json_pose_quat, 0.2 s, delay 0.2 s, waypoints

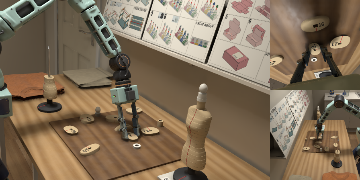R 526 -184 34, 3 -38 -93, 100 7 0, 42. Base. Camera -115 -1189 634, 51 79 -33, 85 -52 7
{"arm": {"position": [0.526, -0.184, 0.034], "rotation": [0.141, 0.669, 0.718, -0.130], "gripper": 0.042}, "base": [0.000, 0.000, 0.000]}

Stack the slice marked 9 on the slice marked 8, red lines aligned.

{"arm": {"position": [0.526, -0.183, 0.041], "gripper": 0.038}}
